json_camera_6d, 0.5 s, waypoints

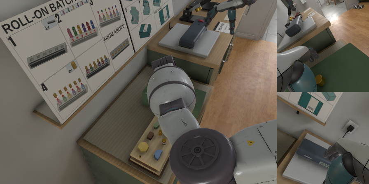R 436 -349 1047, -1 69 72, -78 -46 43, 119, tips 21 -14 152, 30 130 154, 6 130 155. L 178 -1 961, 2 71 70, -47 63 -62, 119, tips 21 38 136, 30 -153 137, 6 -153 138. Camera 783, -2 -71 -70
{"right": {"position": [0.436, -0.349, 1.047], "rotation": [-0.629, 0.556, -0.544, -0.778, -0.457, 0.432], "gripper": 0.119, "thumb": [0.021, -0.014, 0.152], "index": [0.030, 0.130, 0.154], "middle": [0.006, 0.130, 0.155]}, "left": {"position": [0.178, -0.001, 0.961], "rotation": [0.883, 0.318, -0.346, -0.469, 0.630, -0.619], "gripper": 0.119, "thumb": [0.021, 0.038, 0.136], "index": [0.030, -0.153, 0.137], "middle": [0.006, -0.153, 0.138]}}

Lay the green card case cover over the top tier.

{"right": {"position": [0.437, -0.349, 1.047], "rotation": [-0.629, 0.556, -0.544, -0.778, -0.457, 0.432], "gripper": 0.119, "thumb": [0.021, -0.014, 0.152], "index": [0.030, 0.130, 0.154], "middle": [0.006, 0.130, 0.155]}, "left": {"position": [0.179, 0.008, 0.970], "rotation": [0.883, 0.317, -0.346, -0.469, 0.630, -0.619], "gripper": 0.119, "thumb": [0.021, 0.033, 0.140], "index": [0.030, -0.143, 0.145], "middle": [0.006, -0.144, 0.146]}}
